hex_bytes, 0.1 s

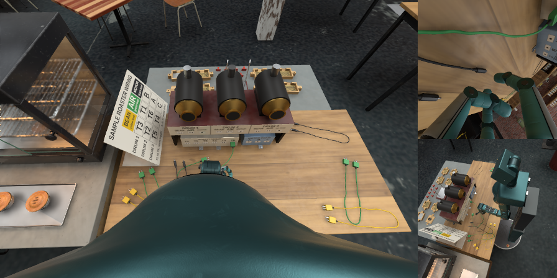R 97 797 234, 61 77 20, 73 -64 23, 34, tips 0 29 107, 20 12 152, -20 11 153. Base. Head -3 60. Camera 852, 0 87 50, 100 0 0

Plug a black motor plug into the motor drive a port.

7FF7DF8287E47F77FCC4C800800800800800800800800800800800800800800
